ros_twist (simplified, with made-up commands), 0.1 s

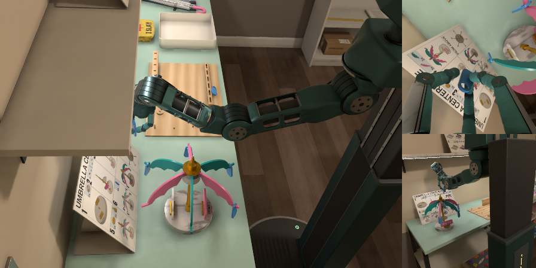R 700 -55 300, 16 -6 -98, -34 93 -11, 17, tips 0 -29 152, 9 5 151, -9 5 151. Base. Camera 612 806 1183, -10 -68 -72, -100 6 7

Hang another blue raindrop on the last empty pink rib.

twist: {linear: {x: 0.015, y: 0.276, z: -0.034}, angular: {x: 0.01, y: -0.03, z: 0.17}}
gripper: {position: 0.002}
thumb: {thumb_x: 0.000, thumb_y: 0.000, thumb_z: 0.000}
index: {index_x: 0.000, index_y: 0.000, index_z: 0.000}
middle: {middle_x: 0.000, middle_y: 0.000, middle_z: 0.000}
cmd_vel: {linear: {x: 0.000, y: 0.000}, angular: {z: 0.00}}
